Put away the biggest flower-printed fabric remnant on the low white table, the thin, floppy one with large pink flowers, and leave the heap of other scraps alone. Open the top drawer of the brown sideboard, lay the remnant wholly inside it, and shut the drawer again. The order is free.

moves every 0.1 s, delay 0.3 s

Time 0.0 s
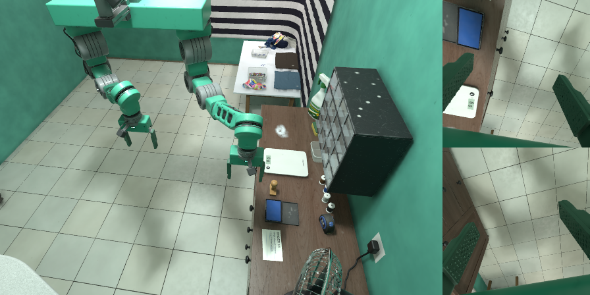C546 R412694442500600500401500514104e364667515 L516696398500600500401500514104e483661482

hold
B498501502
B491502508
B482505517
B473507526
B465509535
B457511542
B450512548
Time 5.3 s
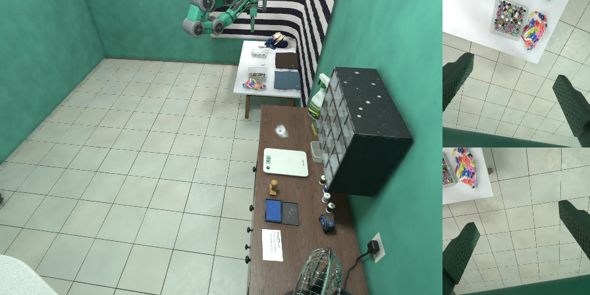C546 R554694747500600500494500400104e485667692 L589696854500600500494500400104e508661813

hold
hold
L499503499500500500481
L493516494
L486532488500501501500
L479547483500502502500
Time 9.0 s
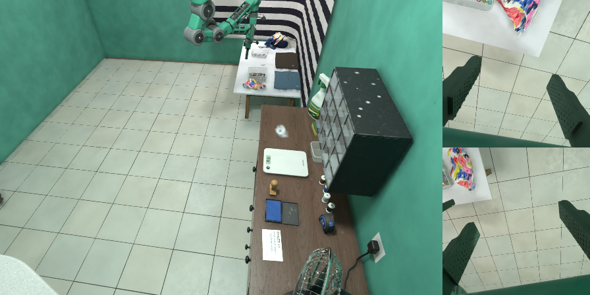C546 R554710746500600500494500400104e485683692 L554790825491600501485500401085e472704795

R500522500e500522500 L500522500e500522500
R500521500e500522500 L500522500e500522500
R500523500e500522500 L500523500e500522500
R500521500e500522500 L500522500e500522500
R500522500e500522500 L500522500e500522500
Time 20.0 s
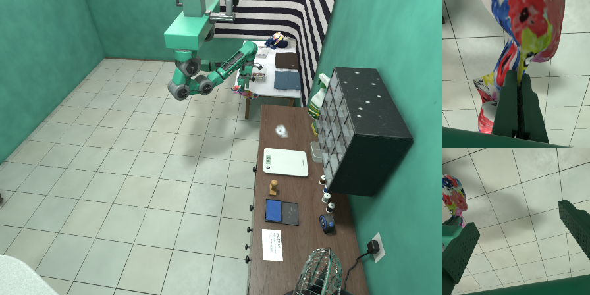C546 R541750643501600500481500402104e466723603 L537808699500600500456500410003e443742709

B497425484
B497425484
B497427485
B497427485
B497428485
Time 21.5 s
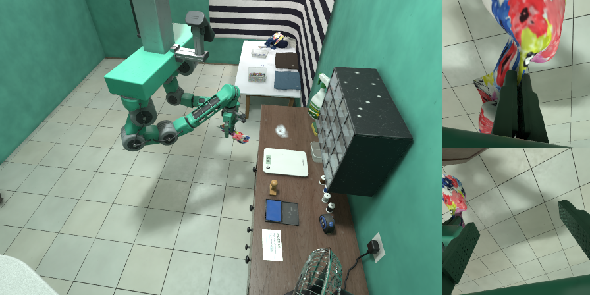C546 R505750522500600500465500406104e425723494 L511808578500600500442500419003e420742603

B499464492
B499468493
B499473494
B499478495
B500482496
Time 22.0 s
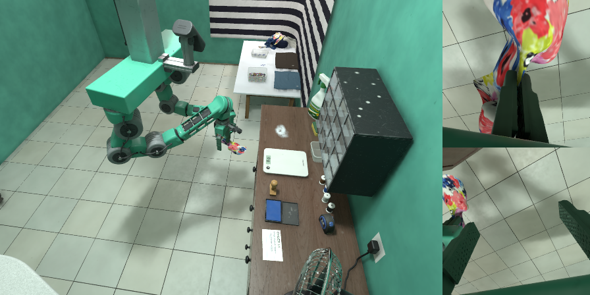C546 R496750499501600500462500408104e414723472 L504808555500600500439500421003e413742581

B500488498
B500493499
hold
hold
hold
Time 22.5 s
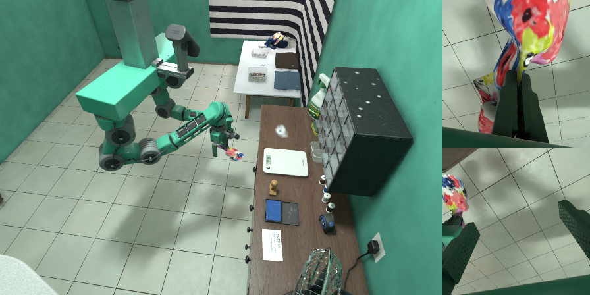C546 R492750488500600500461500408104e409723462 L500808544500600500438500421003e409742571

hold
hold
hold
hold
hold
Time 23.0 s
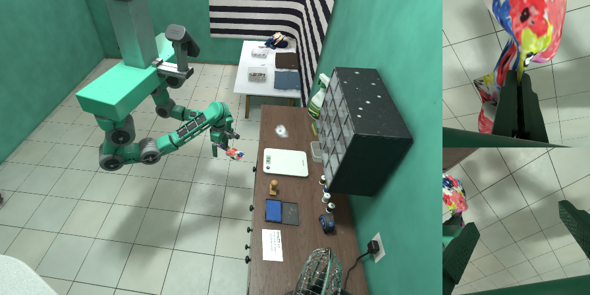C546 R492750489500600500461500408104e408723461 L500808544500600500438500421003e409742570

hold
hold
hold
hold
hold
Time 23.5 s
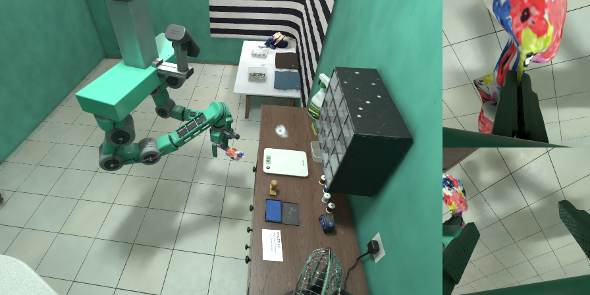C546 R492750489500600500461500408104e408723461 L500808544500600500438500421003e409742570

hold
R505511485497498497460
R511522470494495493460
R514531458492494491460
R516532454491493489500
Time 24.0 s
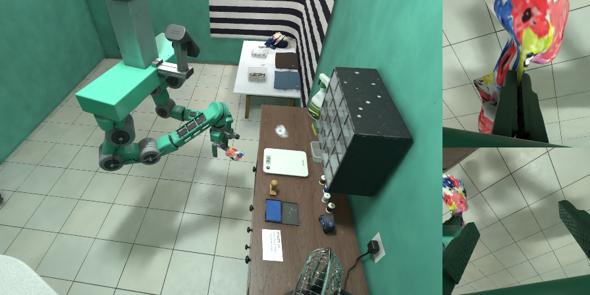C546 R492750488501600500461500408104e408723461 L500808544500600500438500421003e409742570

R518534452490493489460
R518534453489493489465
R518534453489493488500
R518533452490492488500
R517533452490492488500
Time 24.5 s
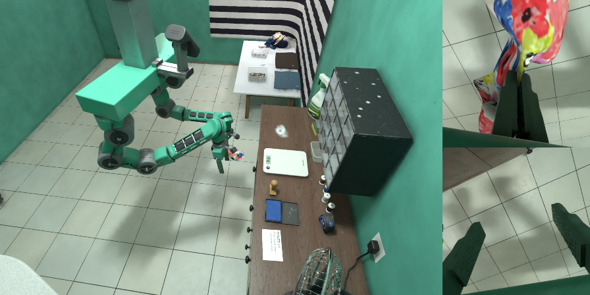C546 R499766467517598487471492405082e403738458 L500808544500600500438500421003e409742570

R517533452490493488500
R518533453490493488500
R517531456490493489500
R515528460491493490500
R513523467492494491500
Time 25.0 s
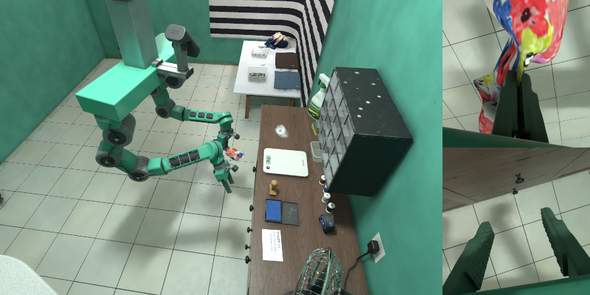C546 R507782443538589474480480404060e393748455 L500808544500600500438500421003e409742570

R508513480495497494500
R503505492
hold
hold
hold
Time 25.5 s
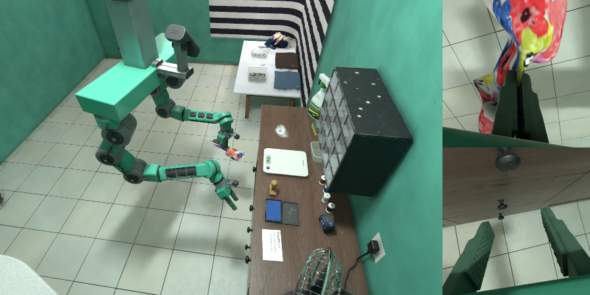C546 R513793428551579468485471405060e387752455 L500808544500600500438500421003e409742570

hold
hold
hold
hold
R517503496500500500494
R534506492
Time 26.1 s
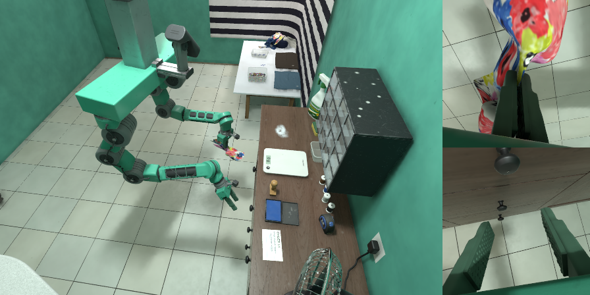C546 R513793428552579467485471406060e386752455 L500808544500600500438500421003e409742570

R544507489500499500500
R543506489
R534506491
R524505494
R513503497
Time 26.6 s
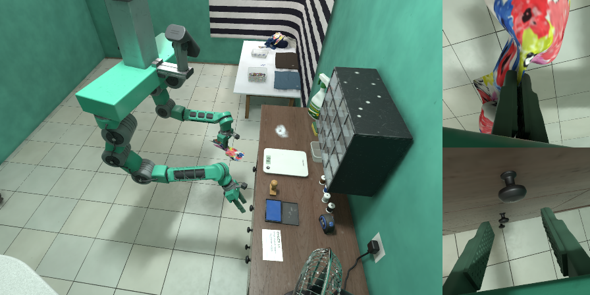C546 R526795425552579468486471405060e397752454 L500808544500600500438500422003e409742570

hold
hold
R499500500500500500460
R500500500500500500460
R501499500500500500460
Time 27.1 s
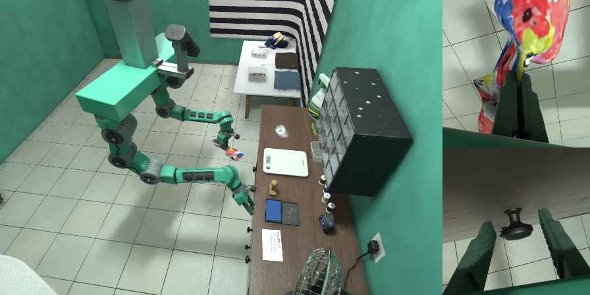C546 R534797422552579468486471405054e408751452 L500808544500600500438500422003e409742570

hold
R500500500
R499500500500500500460
R499500500500500500460
R500500500500500500463
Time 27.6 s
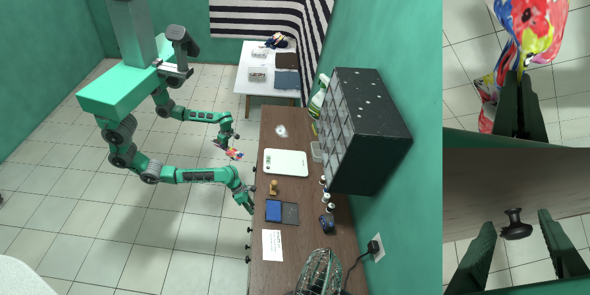C546 R534797422552579468486471405049e408751452 L500808544500600500438500421003e409742570

hold
hold
hold
hold
hold
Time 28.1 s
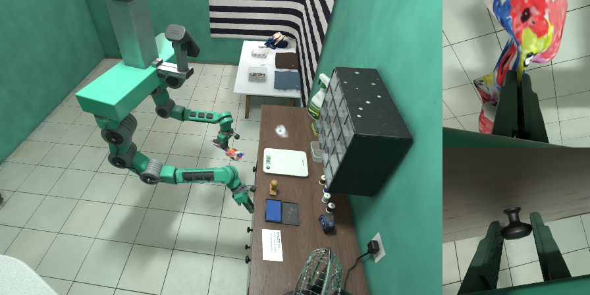C546 R534797422552579468486471405034e408751452 L500808544500600500438500422003e409742570

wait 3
R496500502 L501485499498503499500e498501500
R491500503e496502501 L502469498497506498500e496504499
R483500504e483500502 L503456498496508496500e497506498
R474500505e477501502 L500453498495509497500
R465501506 L498451498495509497500
R460501507 L498451498495510497500
R455501507 L500451497495510496500
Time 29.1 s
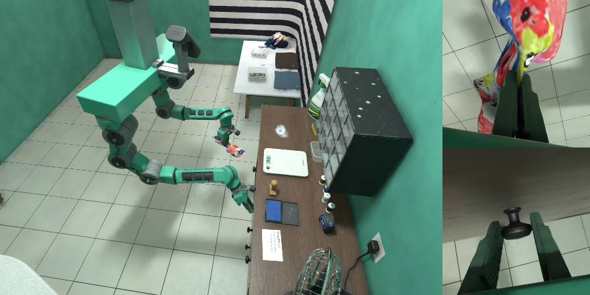C546 R533797422552579468486471405034e405752453 L502798543503600496433499426003e408743570

R451501508 L501449497494510496500
R446501509 L500449497494510497500
R442501509 L500451497495509497500
R441501509 L501451493495509497500
R441501509 L502453488495510496500e520496497
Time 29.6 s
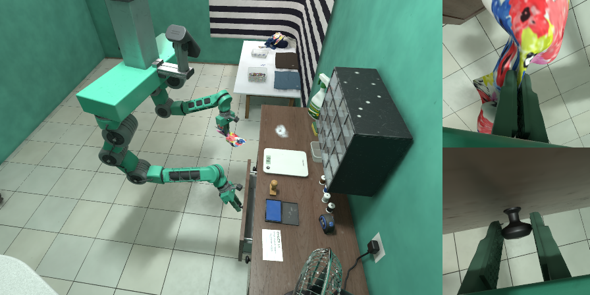C546 R516797425553579468486471405034e388753455 L503772541509599486421498438003e408739568

R444501508 L504459476495510496500e524499499
R447501508 L505468465495510496500e525499501
R453501507 L505481457495509497500
R457501506 L505491454494509497500
R463501505 L504498457495508497500e521511498
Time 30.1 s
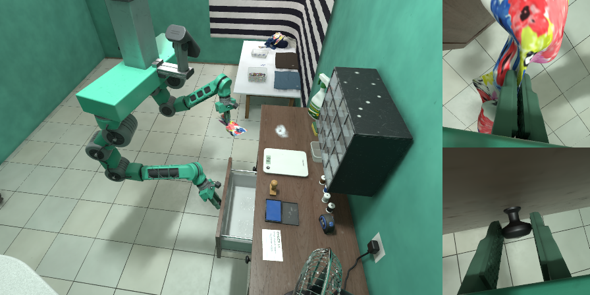C546 R490797429553579468486471405034e362748456 L505749536512596475412498452003e417736566

R469501505 L503499464496507497500e517509497
R479501503 L501501478497504498500e510506498
hold
hold
L498500501
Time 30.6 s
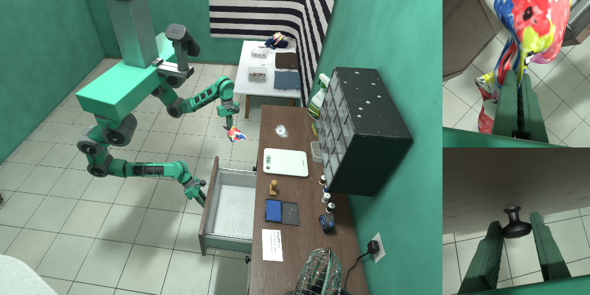C546 R473797432553579468486471405034e345740456 L508743515512593466406500466003e428739566

hold
hold
hold
hold
hold
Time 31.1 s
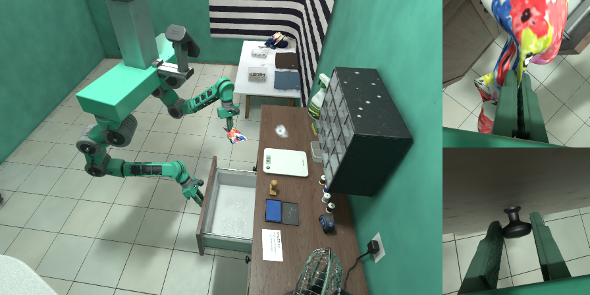C546 R472797432553579468486471405034e343739456 L508743513513593465406500467003e429740565

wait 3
L498501482502504501500
L498501463504507501500
L498500448506510500500
Re499500499 L498501444507510500500e530486479
L497501441507511501500
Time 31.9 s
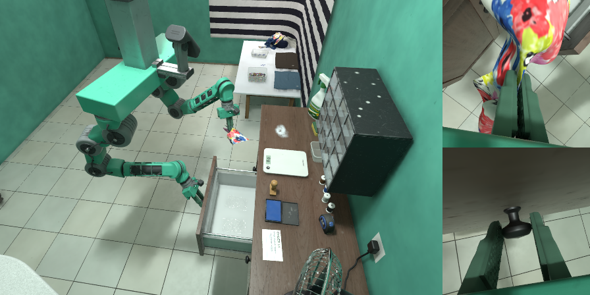C546 R471797432553579468486471405034e344740457 L508744511512593465405500468003e430739565

L497501440506511501500
L497500440506511500500
L497500440506511500500
L498500439506512501500
L498501441506511501500
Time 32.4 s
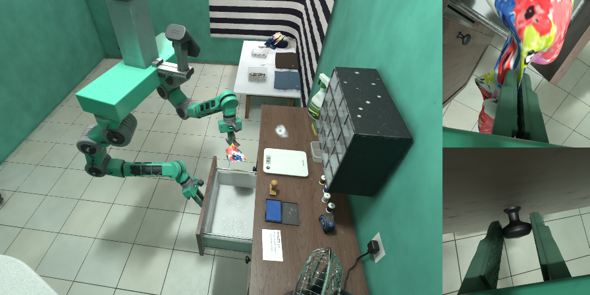C546 R471797432553579468486471405034e343740456 L507744483505597475401502486003e445733554

L498503441506511500500
Re499500499 L498508442505511500500e517478456
L498517444505511500500
L498527449505510500500
L498540458503507500500
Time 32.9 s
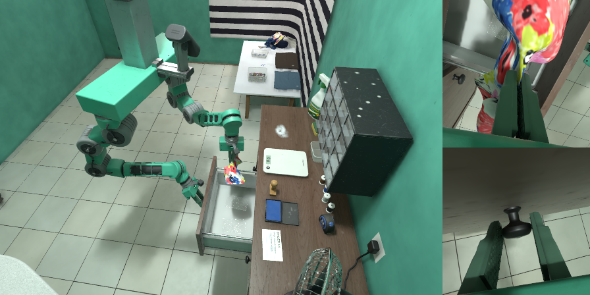C546 R471797432553579468486471405034e343740456 L507744454500599486400501505003e457724532

L498549467
L499557479
L498560488
L499563495
L499563499
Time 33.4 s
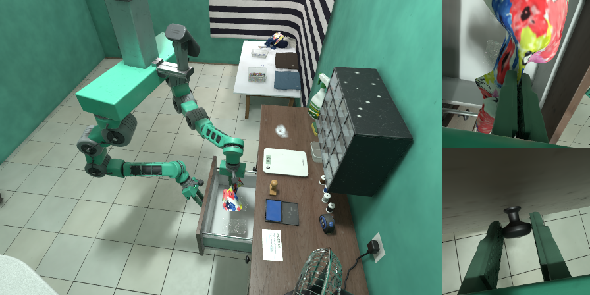C546 R471797432553579468486471405034e343740456 L506759431498600494402499519003e462720514

L499563501
L498562501
L498558501
L499553501499500500537
L499542501
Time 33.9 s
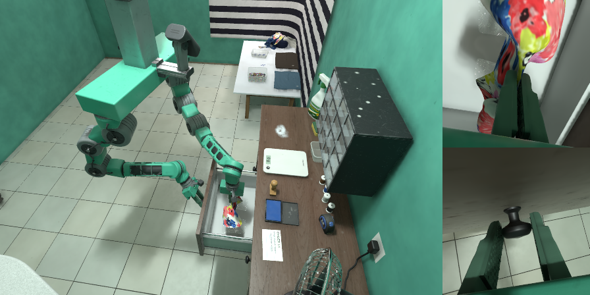C546 R471797432552579468486471405034e343740456 L506789427498600494402499519003e461730514

L499531501
L499518501
hold
hold
L498501501
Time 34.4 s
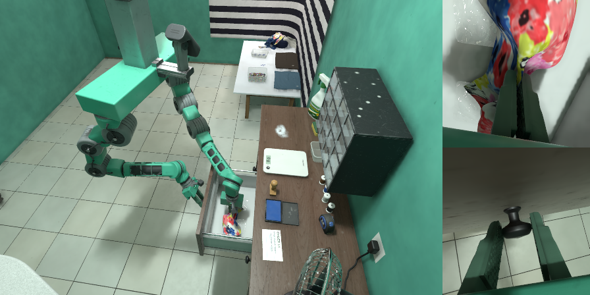C546 R471797432552579468486471405034e343740456 L506812427498600493402499519006e462734513

hold
hold
hold
hold
hold
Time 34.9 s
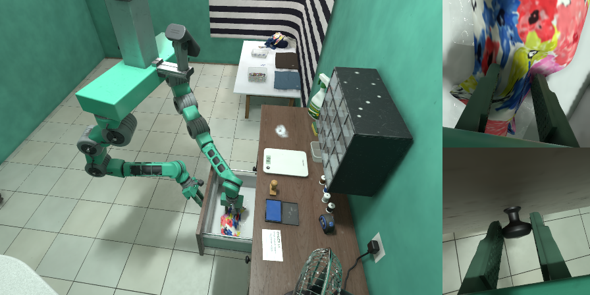C546 R471797432552579468486471405034e343740456 L506814427498600493402500519040e462734514

L497501501
L496501501
hold
hold
hold
hold
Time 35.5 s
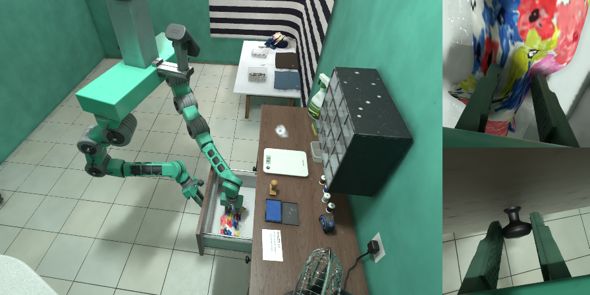C546 R471797432552579468486471405034e343740456 L506814427498600493402500519040e461735514

hold
L498489501
L498475501
L499461501
L499455502
L499449503
L498446503
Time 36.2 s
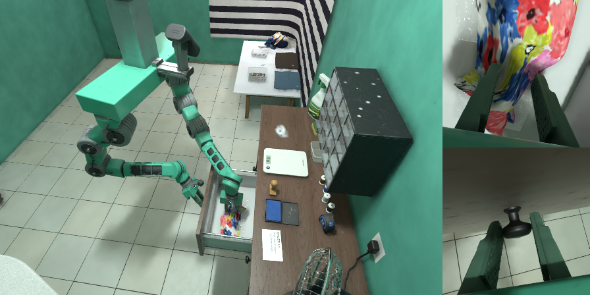C546 R471797432552579468486471405034e343740457 L505807428499600493402500519040e461735515

L498445503
L498445502
L499445504
L499446507
L499449515
